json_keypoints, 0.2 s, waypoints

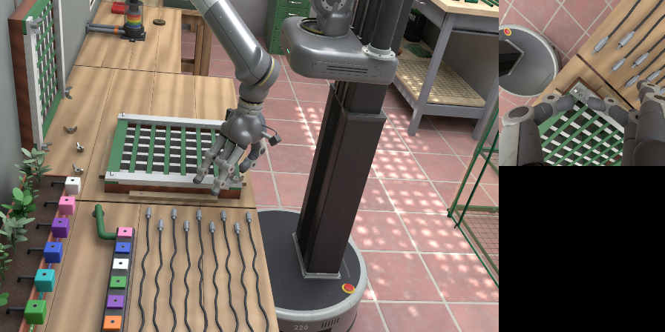R 301 349 853, 6 5 -100, 76 65 7, 20, tips 0 -24 158, 30 103 173, 0 19 160, -30 104 173. Base. Camera 484 1468 1600, -16 -83 -54, -99 10 13
{"arm": {"points": [294.8, 343.6, 972.6, 286.4, 336.3, 851.5, 316.5, 361.9, 854.3], "thumb": [0.0, -24.0, 157.7], "index": [30.3, 103.3, 172.6], "middle": [0.0, 19.0, 159.6], "ring": [-30.3, 103.6, 172.7]}, "base": [0.0, 0.0, 0.000]}

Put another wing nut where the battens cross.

{"arm": {"points": [308.8, 342.4, 996.5, 300.1, 334.9, 875.4, 330.5, 360.7, 878.2], "thumb": [0.0, -23.2, 157.7], "index": [30.3, 121.3, 159.6], "middle": [0.0, 20.0, 159.6], "ring": [-30.3, 116.6, 163.7]}, "base": [-0.1, 0.0, 0.000]}
